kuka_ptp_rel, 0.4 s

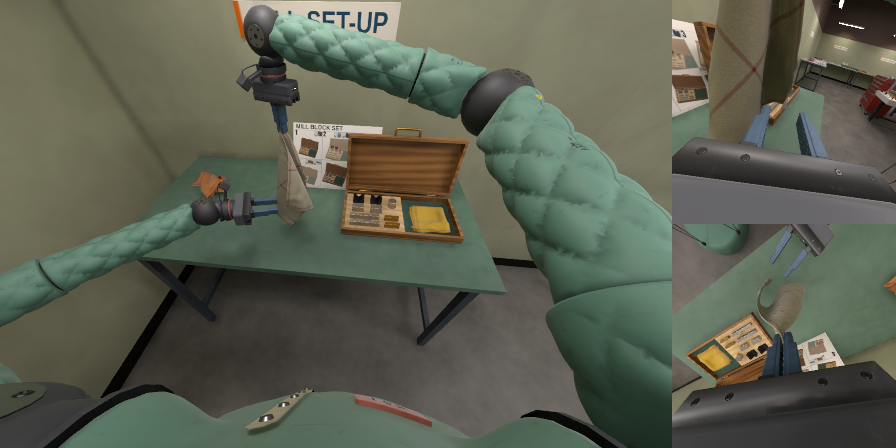R joints 95 8 -81 84 93 -100 -83, 770 197 1297, 0 -1 -100, 35 94 0, 2. L joints 29 66 -48 112 155 -35 -95, 682 246 1072, 27 -96 -9, -96 -28 0, 37. Torso joints 827. Base. Head 3 47. Camera 144 11 1585, 67 3 -74, 5 -100 0

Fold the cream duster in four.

R: PTP_REL {A1 -0.02, A2 0.00, A3 -0.02, A4 0.07, A5 -0.02, A6 0.02, A7 0.06}
R: GRIP(0.0)
L: PTP_REL {A1 2.72, A2 -3.73, A3 -0.07, A4 -2.04, A5 -8.72, A6 -5.62, A7 7.25}
L: GRIP(34.4)
